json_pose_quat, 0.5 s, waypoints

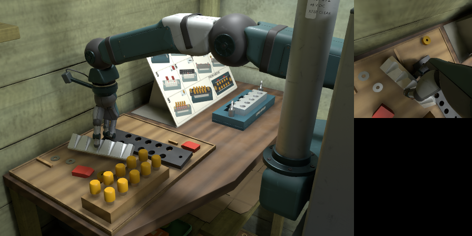R -17 675 40, -57 -24 -79, 76 23 -61, 12, tips 15 28 125, 15 67 126, 6 43 74. Base. Camera -566 45 515, 74 51 -44, 58 -82 1
{"arm": {"position": [-0.017, 0.675, 0.040], "rotation": [0.167, -0.555, -0.765, 0.279], "gripper": 0.012, "thumb": [0.015, 0.028, 0.125], "index": [0.015, 0.067, 0.126], "middle": [0.006, 0.043, 0.074]}, "base": [0.000, 0.000, 0.000]}

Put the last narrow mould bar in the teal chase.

{"arm": {"position": [-0.017, 0.675, 0.043], "rotation": [0.167, -0.555, -0.766, 0.279], "gripper": 0.000, "thumb": [0.018, 0.055, 0.114], "index": [0.019, 0.041, 0.115], "middle": [0.006, 0.043, 0.071]}}
